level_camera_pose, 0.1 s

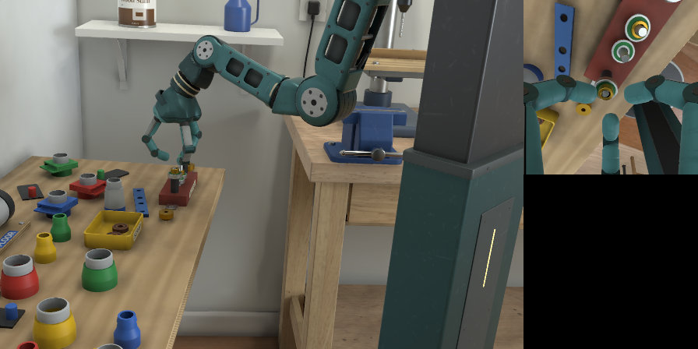R -158 409 1230, 0 100 1, 100 0 -4, 31, tips 0 -24 137, 21 12 136, -21 12 136. Base. Camera 501, 2 33 94, 100 -6 0
R460602558500600501600500496031t500500500i500500500m500500500 B500500500

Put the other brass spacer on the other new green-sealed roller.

R460606556500600500600500496032
